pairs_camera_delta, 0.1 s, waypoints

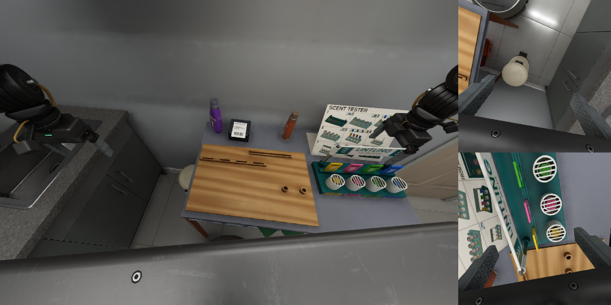R 566 -17 567, 0 57 82, -6 82 -57, 110. L -421 1 456, 0 57 82, -100 2 -2, 110. Base. Camera 711, 0 -57 -82

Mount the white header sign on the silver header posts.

done
